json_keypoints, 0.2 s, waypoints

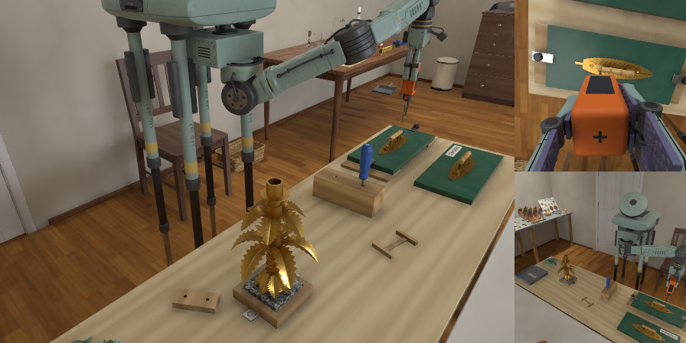R 561 494 1048, 0 0 -100, 15 -99 0, 41. Base. Camera 1016 -814 1367, -59 65 -48, 75 67 -1
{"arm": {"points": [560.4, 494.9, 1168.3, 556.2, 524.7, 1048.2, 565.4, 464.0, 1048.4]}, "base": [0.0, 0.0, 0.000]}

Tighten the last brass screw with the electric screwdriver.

{"arm": {"points": [561.9, 450.9, 1166.6, 558.1, 476.4, 1046.5, 564.4, 424.9, 1046.6]}}
